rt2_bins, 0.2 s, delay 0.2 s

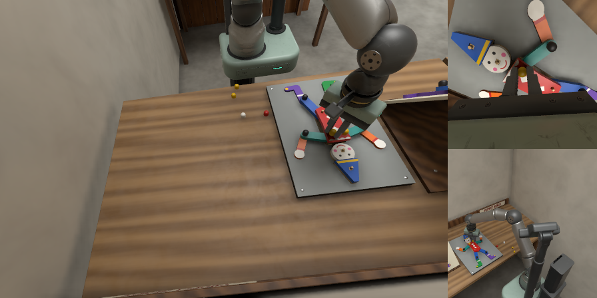R 569 145 63, 0 0 -100, -78 -63 0, 15. Camera 853 -127 517, -51 -3 -86, 10 99 -9

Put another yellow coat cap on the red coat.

0 128 128 128 128 128 128 255
